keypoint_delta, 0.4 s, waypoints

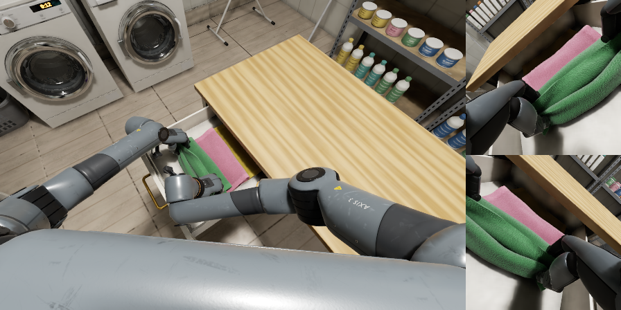R -89 770 262, -10 99 -6, 82 12 56, 7, tips 17 38 122, 25 61 124, 6 61 125, -13 56 121. L -212 773 429, -10 99 -7, -81 -12 -58, 7, tips 16 -38 122, 25 -60 125, 6 -62 124, -13 -55 121. Base. Head 5 62. Camera 1482, 0 88 47, 100 0 0

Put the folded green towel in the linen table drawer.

R502501502499499498491499493t499496500i500501500m500501499r499507500 L500500501499500499492500493t501505500i500499499m500499499r499492500 B500500500 E499500
